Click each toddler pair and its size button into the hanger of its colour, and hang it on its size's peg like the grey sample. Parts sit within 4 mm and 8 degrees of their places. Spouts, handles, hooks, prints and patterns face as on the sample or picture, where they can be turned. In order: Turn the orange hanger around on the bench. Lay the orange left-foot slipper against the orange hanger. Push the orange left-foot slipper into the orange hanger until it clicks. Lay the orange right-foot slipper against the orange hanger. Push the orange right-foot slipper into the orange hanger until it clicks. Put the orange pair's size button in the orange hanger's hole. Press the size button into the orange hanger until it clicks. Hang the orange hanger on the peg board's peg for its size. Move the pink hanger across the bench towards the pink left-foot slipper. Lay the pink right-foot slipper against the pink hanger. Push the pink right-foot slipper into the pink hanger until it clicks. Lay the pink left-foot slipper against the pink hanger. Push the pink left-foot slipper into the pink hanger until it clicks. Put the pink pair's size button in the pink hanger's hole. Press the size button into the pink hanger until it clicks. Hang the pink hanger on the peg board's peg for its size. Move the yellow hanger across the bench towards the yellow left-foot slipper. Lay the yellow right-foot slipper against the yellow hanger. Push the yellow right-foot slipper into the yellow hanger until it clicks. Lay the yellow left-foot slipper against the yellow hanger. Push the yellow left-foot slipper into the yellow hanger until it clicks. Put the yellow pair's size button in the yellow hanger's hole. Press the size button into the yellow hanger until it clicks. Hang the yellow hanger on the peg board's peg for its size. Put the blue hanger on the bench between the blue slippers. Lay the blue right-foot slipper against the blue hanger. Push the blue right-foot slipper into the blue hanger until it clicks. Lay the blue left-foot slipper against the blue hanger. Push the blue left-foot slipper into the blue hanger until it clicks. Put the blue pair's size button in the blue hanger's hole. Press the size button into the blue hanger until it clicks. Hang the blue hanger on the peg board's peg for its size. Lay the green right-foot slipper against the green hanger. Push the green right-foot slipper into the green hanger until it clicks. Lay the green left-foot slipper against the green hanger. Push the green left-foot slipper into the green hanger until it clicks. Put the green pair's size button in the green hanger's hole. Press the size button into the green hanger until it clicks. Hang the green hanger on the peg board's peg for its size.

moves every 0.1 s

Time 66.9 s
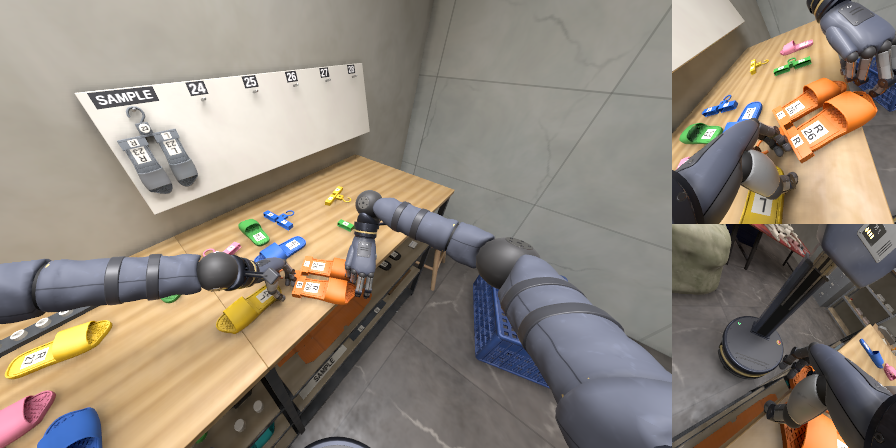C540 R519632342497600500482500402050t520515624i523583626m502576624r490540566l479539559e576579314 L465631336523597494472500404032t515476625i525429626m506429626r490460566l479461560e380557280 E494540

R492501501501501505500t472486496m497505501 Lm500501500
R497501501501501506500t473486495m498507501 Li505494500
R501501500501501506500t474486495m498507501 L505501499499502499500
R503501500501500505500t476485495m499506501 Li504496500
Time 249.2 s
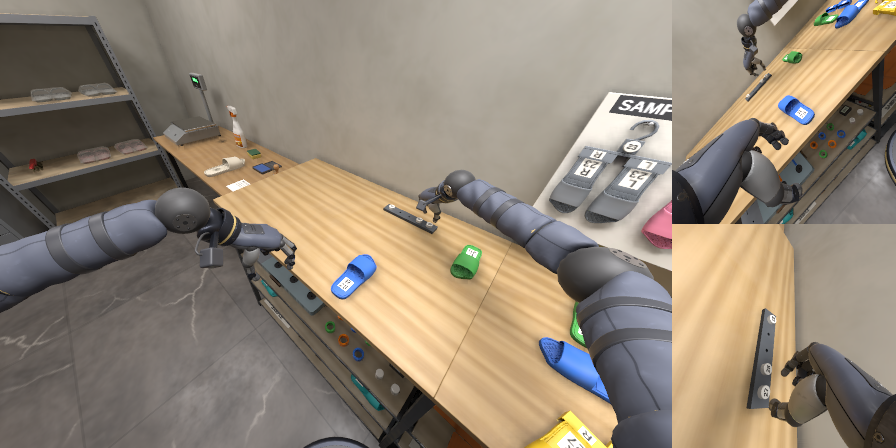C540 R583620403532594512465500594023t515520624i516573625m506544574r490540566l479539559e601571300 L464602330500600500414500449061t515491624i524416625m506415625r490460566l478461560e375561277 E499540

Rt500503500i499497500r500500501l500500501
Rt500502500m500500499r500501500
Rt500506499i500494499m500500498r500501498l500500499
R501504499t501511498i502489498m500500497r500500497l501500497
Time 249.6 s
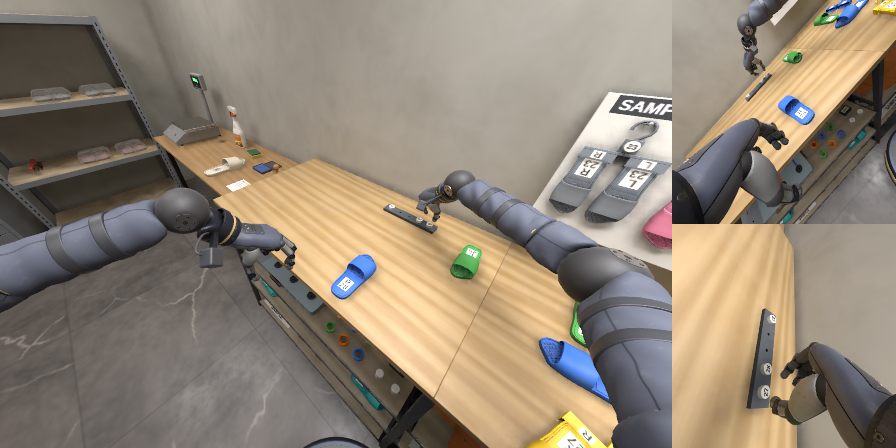C540 R583620403532594512465500594015t515525624i515567625m506543573r490541565l479539559e601571300 L464602330500600500414500449061t515491624i524416625m506415625r490460566l478461560e375561277 E499540

R503511498t500501500i500500501m500500501r500499500l501500500
R504515497t500497501i499504501r500500501l500500501
R504516498
R502515500
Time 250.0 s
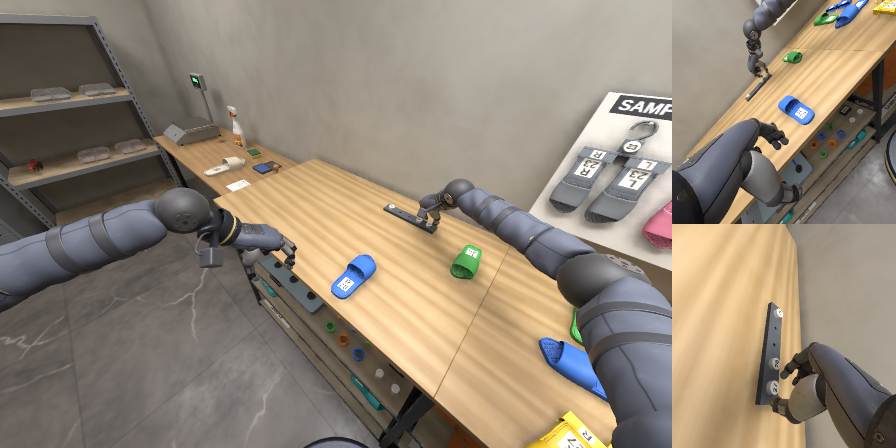C540 R584627402532594512465500594016t515525624i515569625m506543575r490540566l479539559e602573299 L464602330500600500414500449061t515491624i524416625m506415625r490460566l478461560e375561277 E499540

R501512500
R501506500
hold
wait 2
Rt500505500i500495500
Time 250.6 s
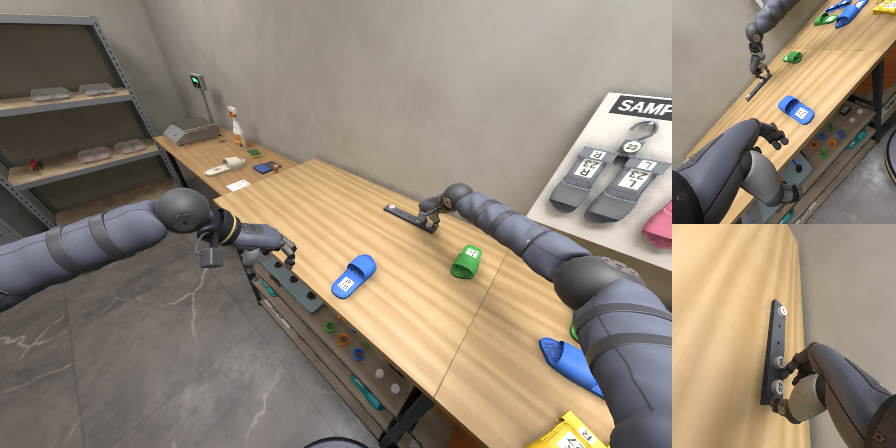C540 R585629403532594512465500594016t515525624i515569625m506543575r490540566l479539559e601575299 L464602330500600500414500449061t515491624i524416625m506415625r490460566l478461560e375561277 E499540

hold
Ri500494500
R500502500t500504500i501493500
Rt500504500i501493500
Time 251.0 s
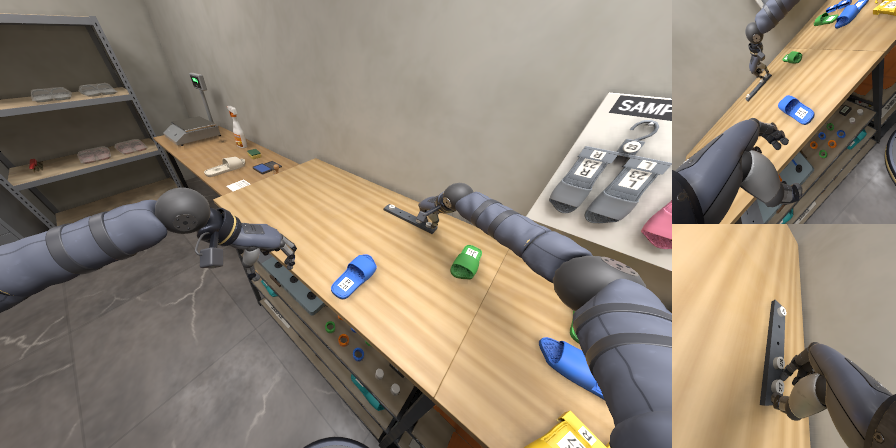C540 R585629403532594512465500594010t515530624i515566626m506543575r490540566l479539559e601575299 L464602330500600500414500449061t515491624i524416625m506415625r490460566l478461560e375561277 E499540

Rt500499500i501492499
Ri501490499
Rt500501500i501494499
Rt501508498i502491497m500500499
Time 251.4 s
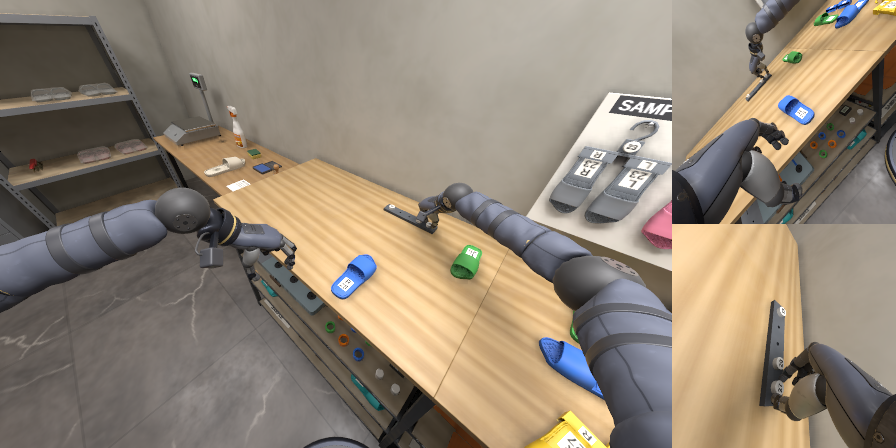C540 R584629403532594512465499594009t515529625i515562627m506543575r490540566l479539559e601575299 L464602330500600500414500449061t515491624i524416625m506415625r490460566l478461560e375561277 E499540

Rt501512497i502488496m500500497r500500497l500500498
Rt501514496i502486495l501500497
R501502499t501512497m500500497r500500497
Rm500500497r500500497l501501497
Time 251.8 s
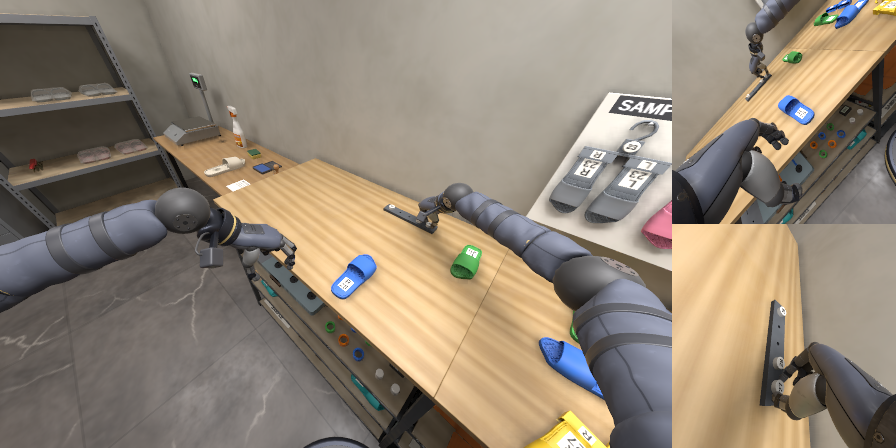C540 R584629403532594512465499594007t515531624i515562626m506544572r490540563l479539557e601575299 L464602330500600500414500449061t515491624i524416625m506415625r490460566l478461560e375561277 E499540

Rm500500497
Rm500500497r500500497l500500498
Rm500500497r500500497l500500498
hold
R501498499m500500497r499501498l500501498
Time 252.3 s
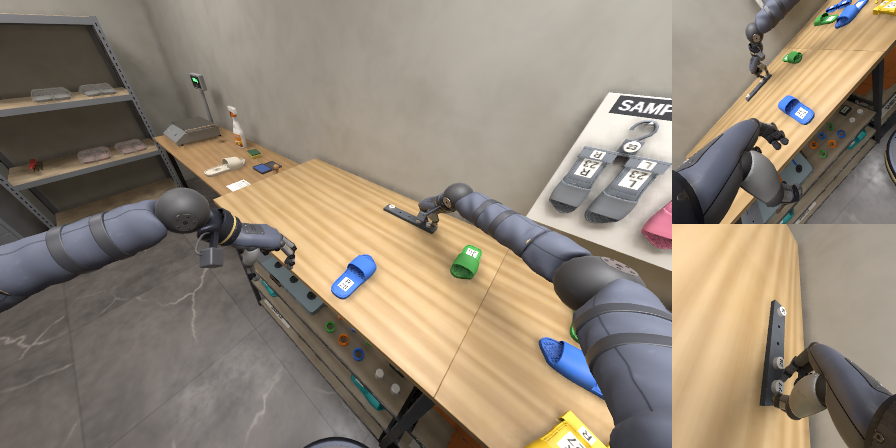C540 R585629403532594512465500594007t515531624i515562626m507544567r491540558l479540553e601575299 L464602330500600500414500449061t515491624i524416625m506415625r490460566l478461560e375561277 E499540

R500490499e503492500
R497478496499500501500t501510498i502488497m500500497r500501498l500501498
R494469490499500502500t500506499i501492498m500501498r500501499l500501499
R496470476499500503500t501506498i501494498m500501500r500501500
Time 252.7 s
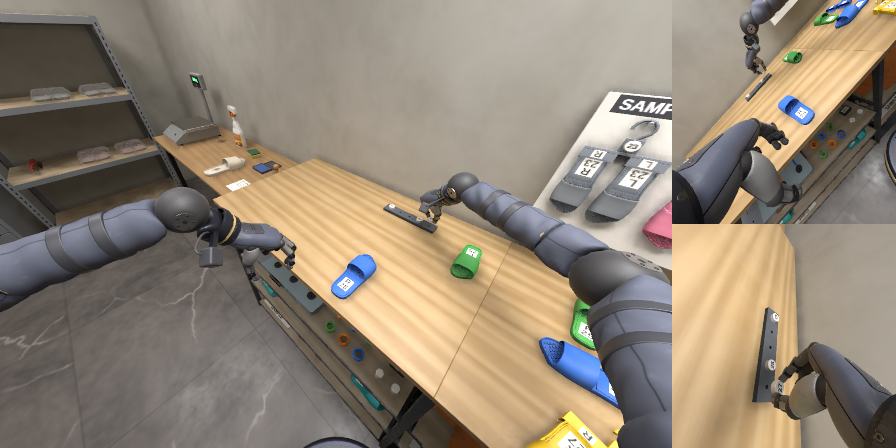C540 R583620400530595511465500594008t515530625i515561626m507544564r490541557l478541551e604570297 L464602330500600500414500449061t515491624i524416625m506415625r490460566l478461560e375561277 E499540

R502477458499500504500t501507498m500500501r500501502l500500501
R509485445498500505500t501508498i501493498m500499502l501499502
R512490440497500505500t501509498i501492498e541491456
R512492440497500506500t501510498i501490498m499500500r500500499l501500500
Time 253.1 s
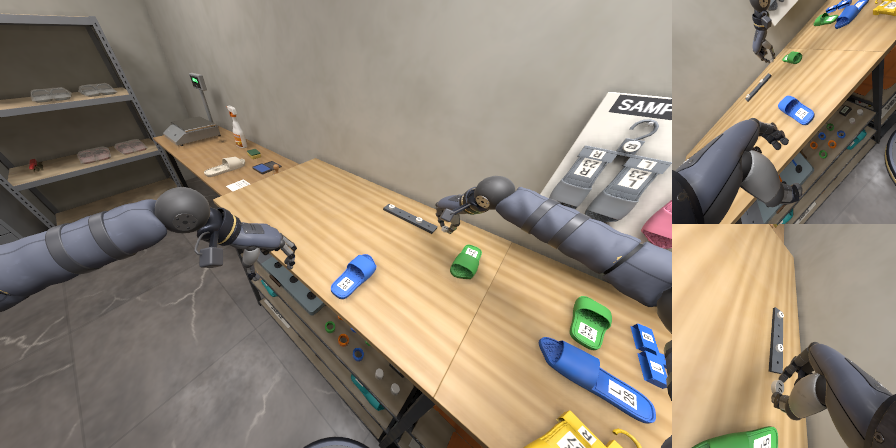C540 R586613376524597509465500594008t515530624i515562626m507544566r490542559l479540553e620568282 L464602330500600500414500449061t515491624i524416625m506415625r490460566l478461560e375561277 E499540

R511493440497500506500t501511497i502489497m500501498l500501499
R512493439497500506500t501511497i502487496r499501498
R513492439497500506500t501513496i502486495l500501499
R513492439497499506500i502487496m500500499
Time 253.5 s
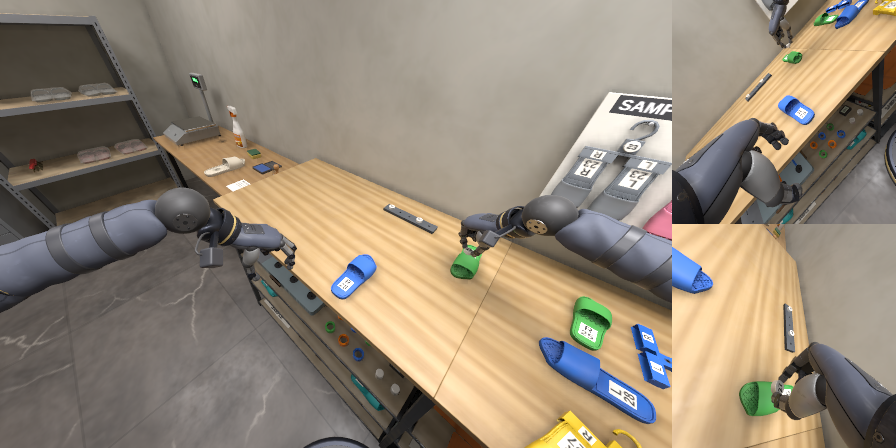C540 R590610353516598507465499594008t515530624i515561626m507545564r490543557l478542552e634563259 L464602330500600500414500449061t515491624i524416625m506415625r490460566l478461560e375561277 E499540

R512492440497499506500t501512496r500500499l500500499
R512492440497500506500t501512497
R512493440497500506500
R512492440497500506500e499475435
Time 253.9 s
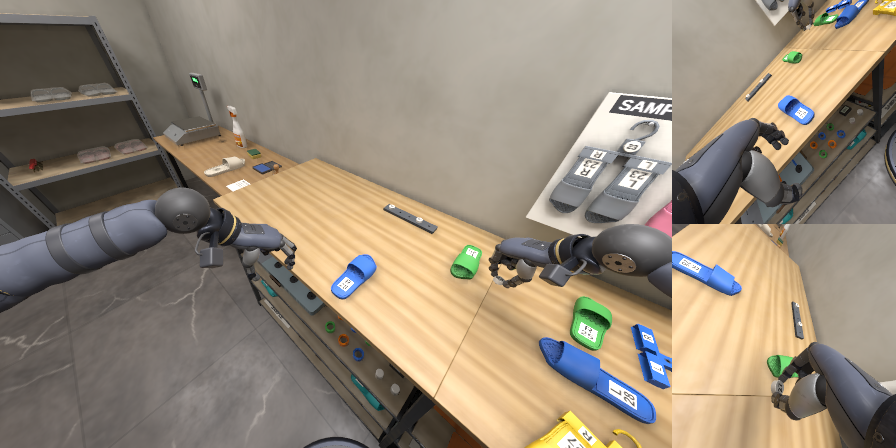C540 R596606324507600503465500594008t515530624i516561626m507545563r490543556l478542551e639553233 L464602330500600500414500449061t515491624i524416625m506415625r490460566l478461560e375561277 E499540

R512492441497500506500e493477433
R511493446498500505500e487480439
R509494453498500503500e485486447
R507495463498500502500e485489459
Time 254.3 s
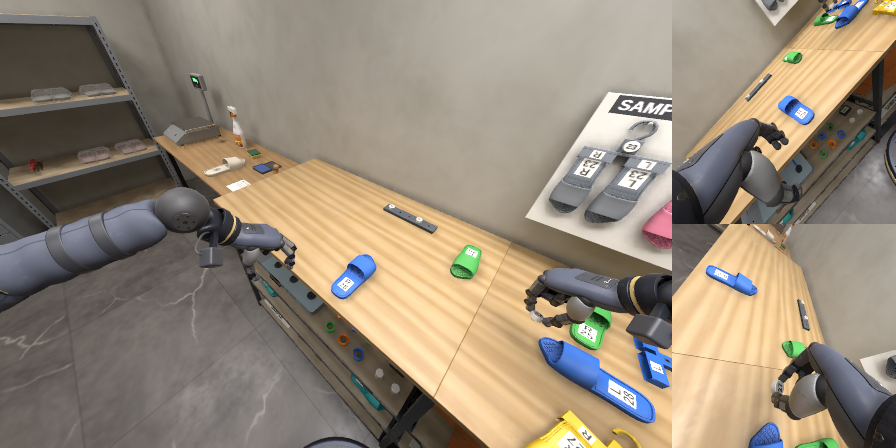C540 R600603302502600501465500594008t515530624i516561626m507545563r490543556l478542551e634545206 L464602330500600500414500449061t515491624i524416625m506415625r490460566l478461560e375561277 E499540

R505497475499499502500e488493471
R503499485t501511497i501489497
Rt501507498i501493498
R501500499i501494498m500500501r500500501l501500501
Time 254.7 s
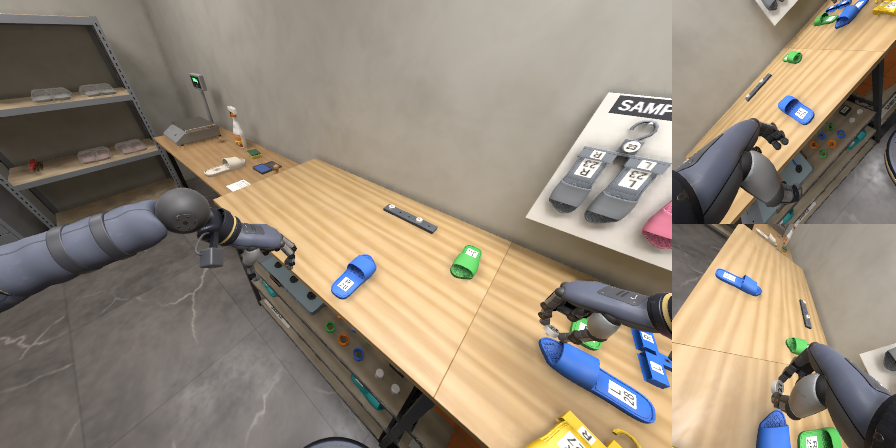C540 R601602296500600500464500593008t515530624i515561626m507545563r490543556l478542551e630543198 L464602330500600500414500449061t515491624i524416625m506415625r490460566l478461560e375561277 E499540

Rm500500502r500499502l501499502
Rm500499503
Rr500499502l500499502 B500500503
B500500510
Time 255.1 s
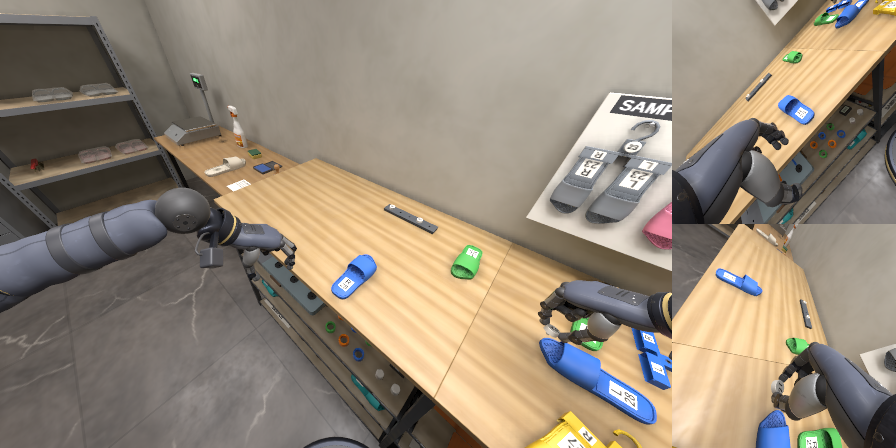C540 R601602296500600500464500593008t515530624i515562626m507544566r490541559l478540553e630543197 L464602330500600500414500449061t515491624i524416625m506415625r490460566l478461560e375561277 E499540

B500500522
R499500501 L499500500 B500500534
L498500500 B500500545
B500500554
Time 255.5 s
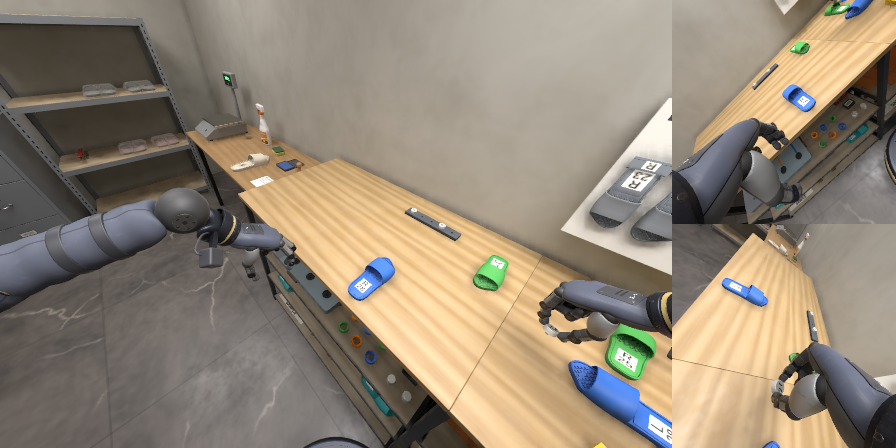C540 R601602296500600500464500593008t515530624i515562626m507544566r490541559l478540554e630543195 L464602330500600500414500449061t515491624i524416625m506415625r490460566l478461560e376561279 E499540

B500500561
R499500500 B500500567
B500500573
L499500500 B500500577
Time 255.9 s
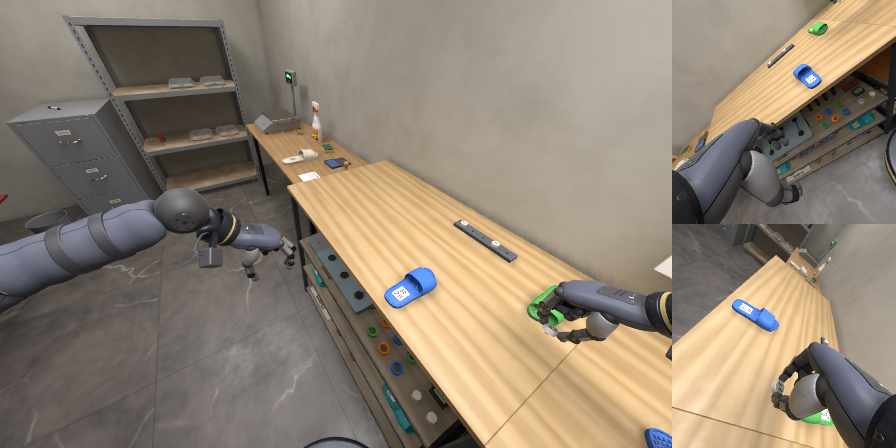C540 R601602296500600500464500593008t515530624i515562626m507544566r490541559l478540554e629543194 L464602330500600500414500449061t515491624i524416625m506415625r490460566l478461560e377561280 E499540

B500500578
L499500499 B500500577
R500499500 B500500576
B500500573
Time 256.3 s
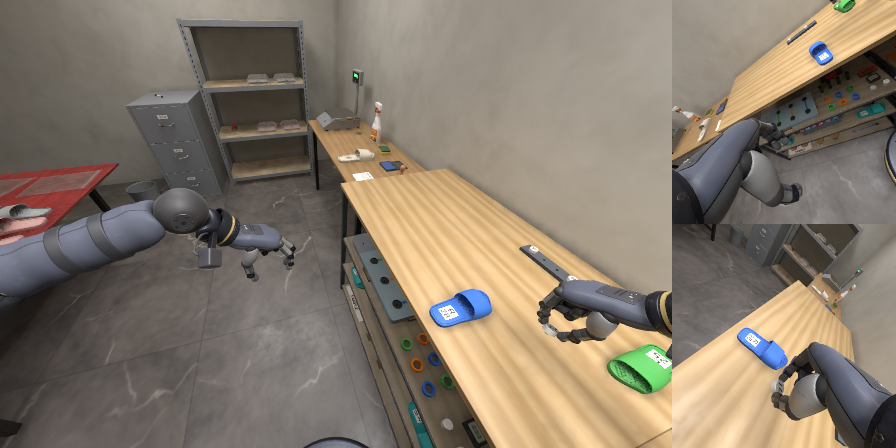C540 R601602296500600500464500593008t515530624i515562626m507544566r490541559l478540554e630543194 L463602330500600500414500449061t515491624i524416625m506415625r490460566l478461560e377561280 E499540

B500500567
B500500560
L501500500 B500500552
R501500499 B500500542
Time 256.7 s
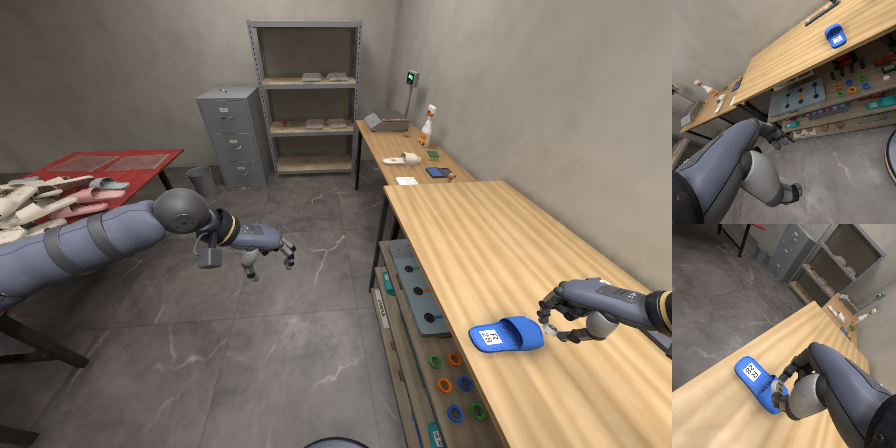C540 R601602296500600500464500593008t515530624i515562626m507544566r490541559l478540554e630543196 L464602330500600500414500449061t515491624i524416625m506415625r490460566l478461560e376561278 E499540

B500500531
B500500521
L501500500 B500500510
R501500499 L502500500 B496500502
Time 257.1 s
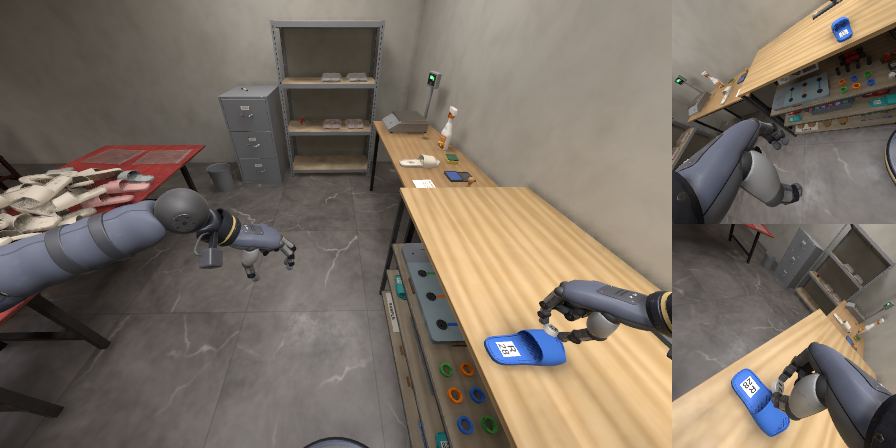C540 R601602296500600500464500593008t515530624i515562626m507544566r490541559l478540554e630543198 L464602330500600500414500449061t515491624i524416625m506415625r490460566l478461560e375561277 E499540

B489500499
L500499499 B480500499
B470500499
B462500500
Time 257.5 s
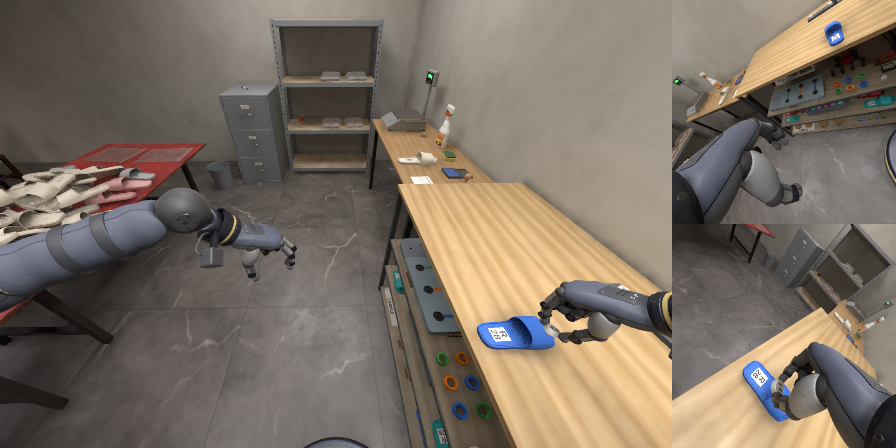C540 R601602296500600500464500593008t515530624i515562626m507544566r490541559l478540554e630543199 L464602330500600499414500449061t515491624i524416625m506415625r490460566l478461560e375561278 E499540

B454500500
B448500500
B442500500
B437500500
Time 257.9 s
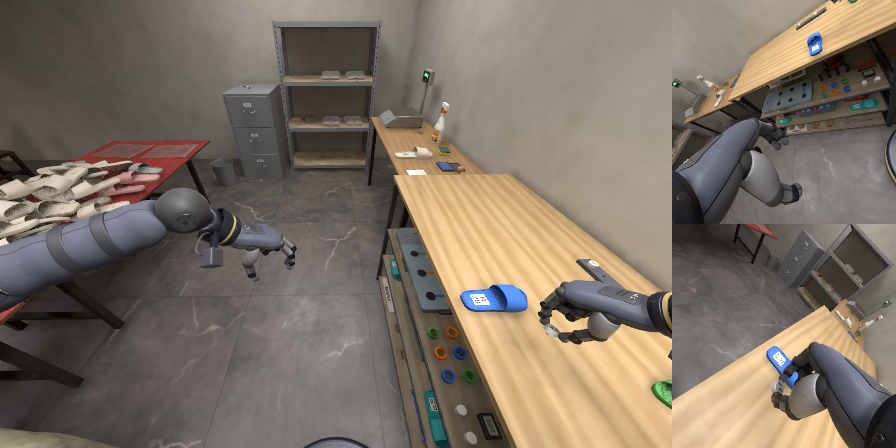C540 R601602296500600500464500593008t515530624i515562626m507544566r490541559l478540554e630543201 L464602330500600499414500449061t515491624i524416625m506415625r490460566l478461560e375561280 E499540

B434500500
B432500500
B431500500
B431500500
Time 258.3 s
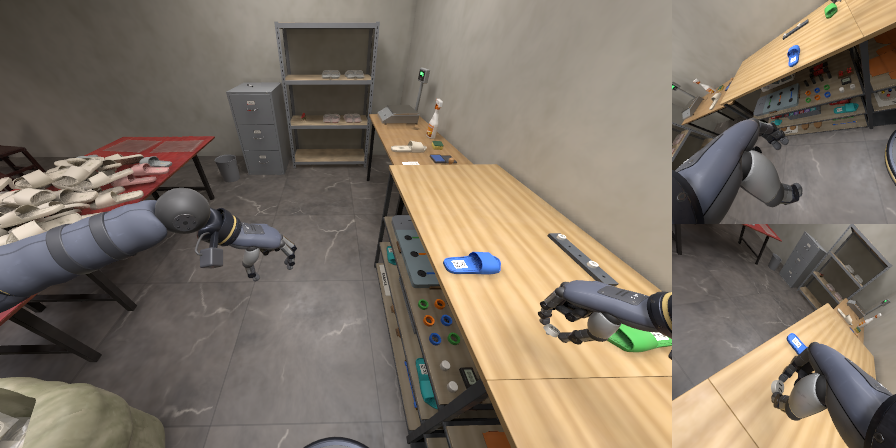C540 R601602296500600500464500593008t515530624i515562626m507544566r490541559l478540554e630543201 L464602330500600500414500449061t515491624i524416625m506415625r490460566l478461560e375561281 E499540

B433500500
B436500500
B441500500
B446500500
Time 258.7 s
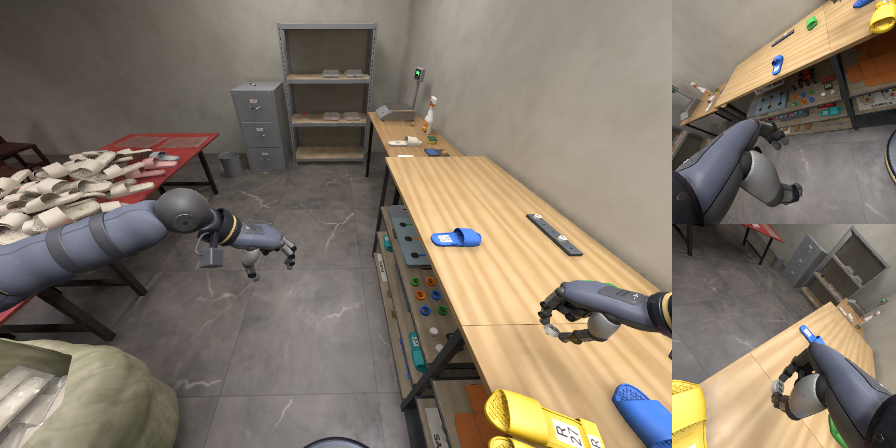C540 R601602296500600500464500593008t515530624i515562626m507544566r490541559l478540554e630543201 L464602330500600500414500449061t515491624i524416625m506415625r490460566l478461560e375561280 E499540

B452500500
B460500500
L500500501 B468500500
B477500500
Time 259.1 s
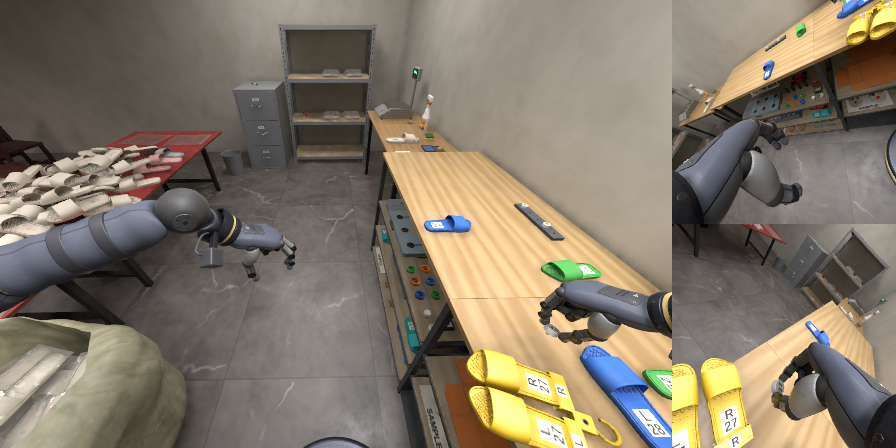C540 R601602296500600500464500593008t515530624i515562626m507544566r490541559l478540554e630543200 L464602330500600500414500449061t515491624i524416625m506415625r490460566l478461560e375561279 E499540

B486500500
B495500499
B499500493
B501500483
